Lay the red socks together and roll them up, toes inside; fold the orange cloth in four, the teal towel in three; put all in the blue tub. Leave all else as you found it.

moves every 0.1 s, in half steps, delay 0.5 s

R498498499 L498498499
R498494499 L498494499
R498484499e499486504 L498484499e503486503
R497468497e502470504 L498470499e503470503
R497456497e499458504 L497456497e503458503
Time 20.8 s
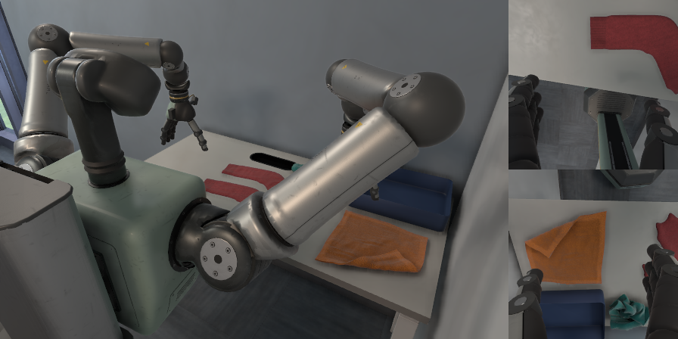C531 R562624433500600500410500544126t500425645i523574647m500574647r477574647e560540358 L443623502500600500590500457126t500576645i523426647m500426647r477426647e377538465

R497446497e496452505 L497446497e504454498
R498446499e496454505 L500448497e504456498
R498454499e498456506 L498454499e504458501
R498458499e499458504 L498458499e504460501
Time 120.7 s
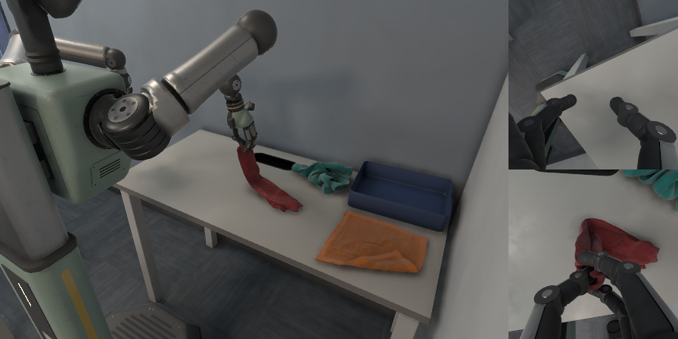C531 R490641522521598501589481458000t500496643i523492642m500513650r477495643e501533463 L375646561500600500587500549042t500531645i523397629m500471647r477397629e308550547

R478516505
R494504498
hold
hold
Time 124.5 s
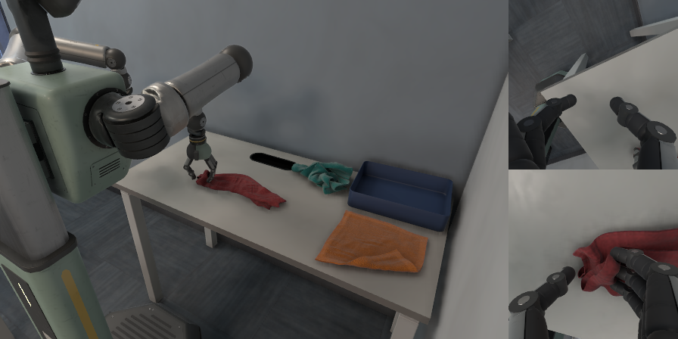C531 R447673526500600500600500499046t500467645i523531646m500531647r477530647e488555482 L375646561500600500587500549042t500531645i523397629m500471647r477397629e308550547

R496498499
R497498497
R494496498
R485486496
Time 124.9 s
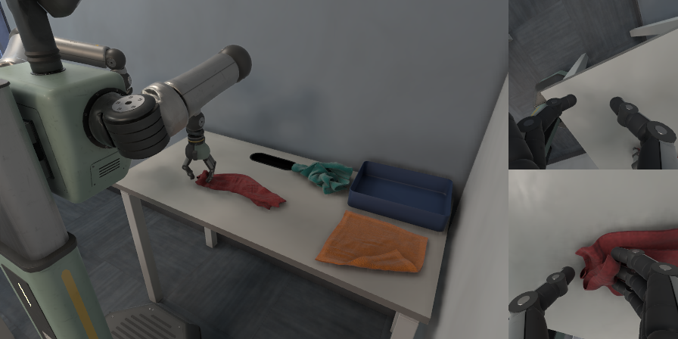C531 R446673526500600500600500499046t500467645i523531646m500531647r477531647e487555482 L375646561500600500587500549042t500531645i523397629m500471647r477397629e308550547

R480472496500502500500
R490452497500512500500
R500436497502520501500
R508436496500522500500
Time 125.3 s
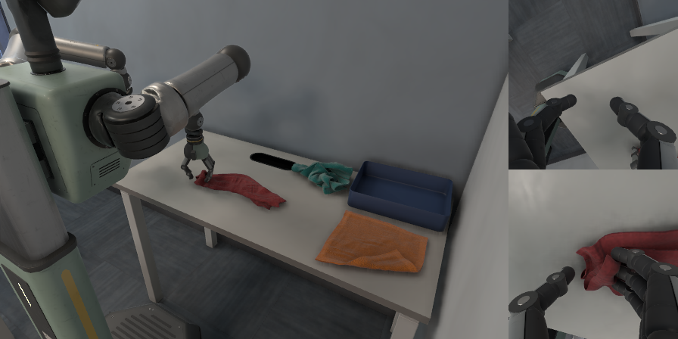C531 R445673526500600500600500499046t500467645i523531646m500531647r477531647e486555483 L375646561500600500587500549042t500531645i523397629m500471647r477397629e308550547

R508448496500520500500
R504470498500512500500
hold
hold
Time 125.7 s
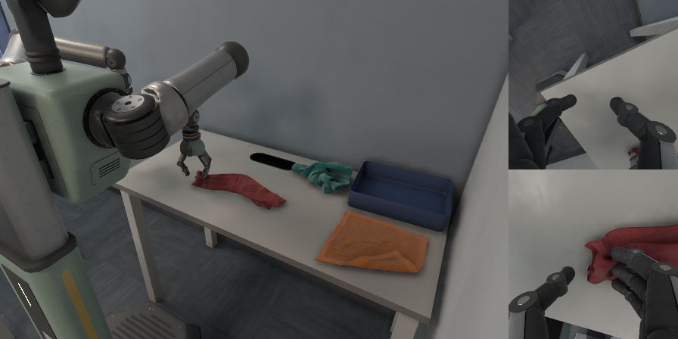C531 R443663526500600501600500491046t500467645i523531646m500531647r477531647e487550481 L375646561500600500587500549042t500531645i523397629m500471647r477397629e308550547

hold
R521500487t500498500i500502500m500502500r500502500
R545500477t500495500i500505500m500505500r500505500
R569502466t500492500i500509500m500509500r500509500
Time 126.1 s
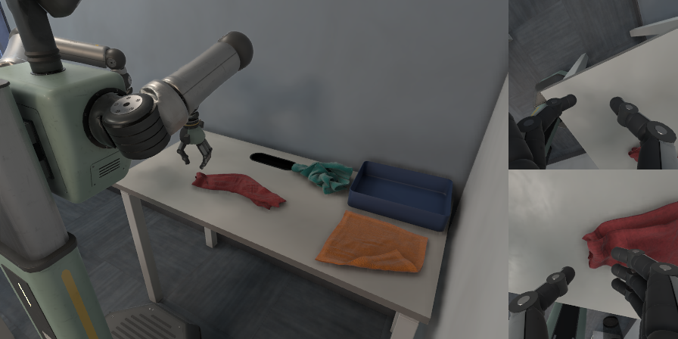C531 R444657526500600501598500482046t500467645i523531646m500531647r477531647e488546479 L375646561500600500587500549042t500531645i523397629m500471647r477397629e308550547

R584504458t500489500i500511500m500511500r500511500
R591506453t500491500i500509500m500509500e557490443
R592506451
R593504452
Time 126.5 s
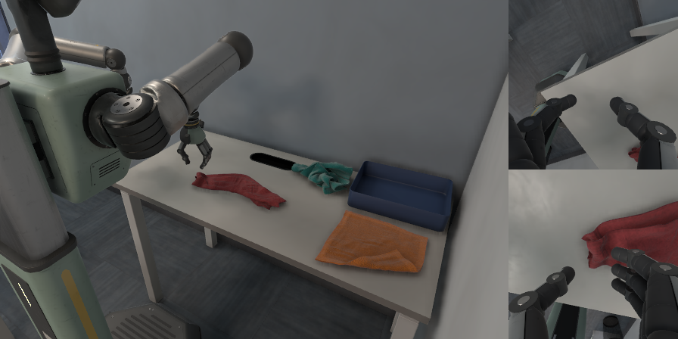C531 R448657524501600500598500482049t500466645i523532646m500532647r477532647e492546477 L375646561500600500587500549042t500531645i523397629m500471647r477397629e308550547

R592504454
R592504451r500501500e555520429
R593504452e554526425
R592508454500504500500e549532424
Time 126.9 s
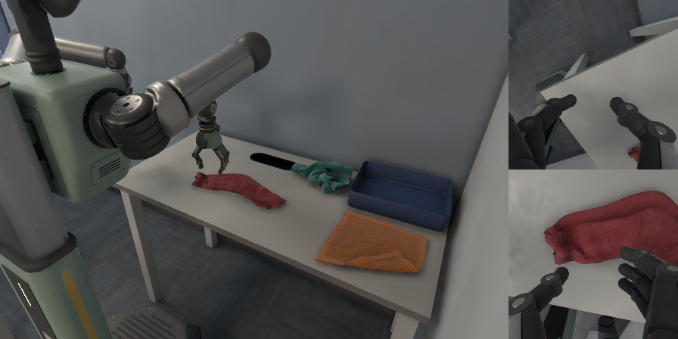C531 R465658517500600501598500482068t500457645i523542646m500542647r477542647e504544465 L375646561500600500587500549042t500531645i523397629m500471647r477397629e308550547

R592510454500510500500e541532428
R589518454502526501500e533534434
R585526456502544501500e529544436
R576534461500556503500e523548447
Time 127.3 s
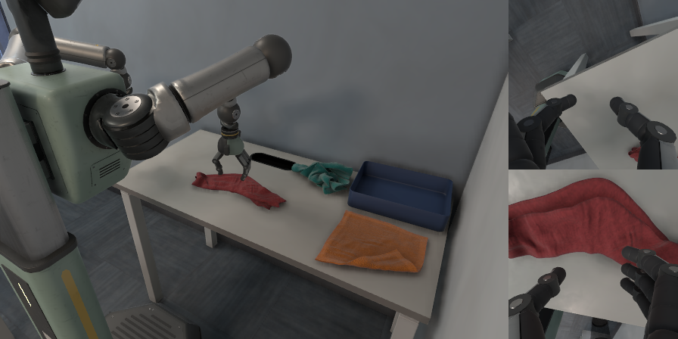C531 R485659507500600501598500482070t500455645i523543646m500544647r477543647e517547449 L375646561500600500587500549042t500531645i523397629m500471647r477397629e308550547

R562538468502558504500
R543534479503546503500
R527532486502530501500
R512530495500514500500
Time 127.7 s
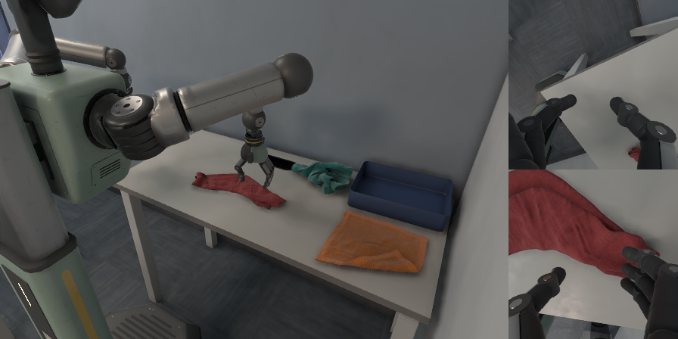C531 R504662498499600501595501469071t500455645i523544646m500544647r477544647e525554433 L375646561500600500587500549042t500531645i523397629m500471647r477397629e308550547

R503530497
R498518499
hold
hold
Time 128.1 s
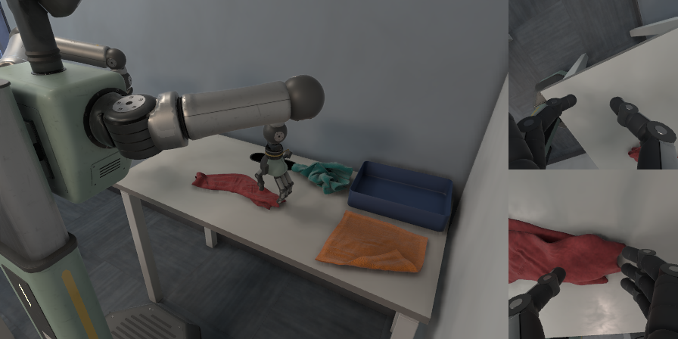C531 R517670492497600503577504436071t500455645i523544646m500544647r477544647e528562426 L375646561500600500587500549042t500531645i523397629m500471647r477397629e308550547

hold
hold
hold
R497498500
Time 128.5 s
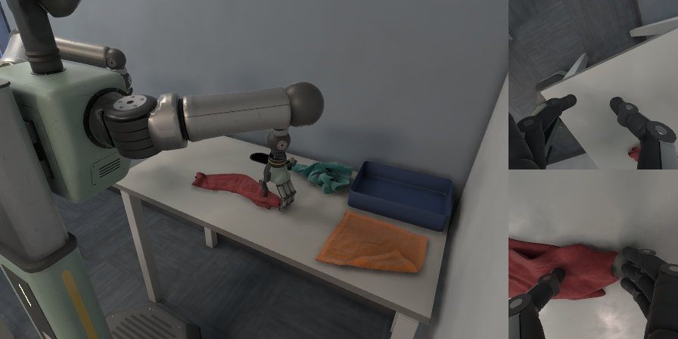C531 R518676492498600503574503433071t500455645i523544646m500544647r477544647e528564427 L375646561500600500587500549042t500531645i523397629m500471647r477397629e308550547

hold
hold
hold
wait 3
Rt500501500i500499500
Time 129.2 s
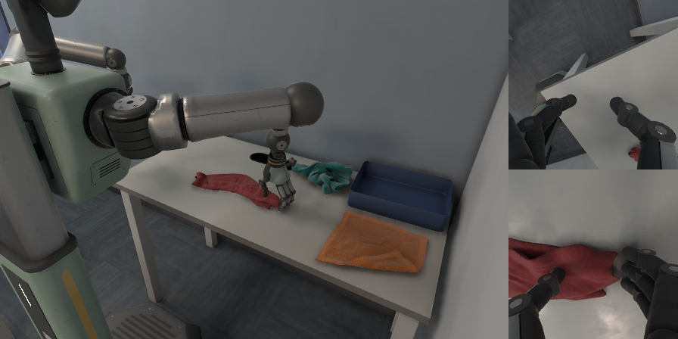C531 R517675492498600503574504433070t500455645i523543646m500544647r477544647e528564427 L375646561500600500587500549042t500531645i523397629m500471647r477397629e308550547

Rt500504500i500496500m500496500r500496500
R497498500t500505500i500495500m500495500r500495500
Rt500505500i500495500
R496500502t500505500i500495500m500495500r500495500
R494500501t500505500i500495500m500495500r500495500
R493498502498502499500t500505500i500495500m500495500r500495500
R495498503t500505500i500495500m500495500r500495500
R495500503t500505500i500495500m500495500r500495500
R495500503t500505500i500495500m500495500r500495500
R495500503t500505500i500495500m500495500r500495500
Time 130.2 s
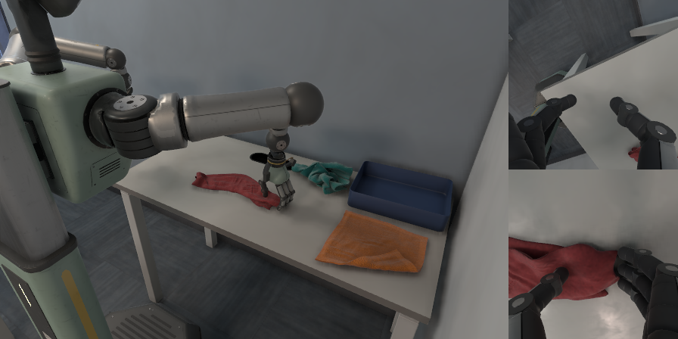C531 R517676493498600503574504433059t500461645i523537646m500537647r477537647e527564428 L375646561500600500587500549042t500531645i523397629m500471647r477397629e308550547

R492500504t500505500i500495500m500495500r500495500
R492500504500500497500t500505500i500495500m500494500r500495500
R492500504t500505500i500495500m500494500r500495500
R491500505498500499500t500505500i500495500m500494500r500495500
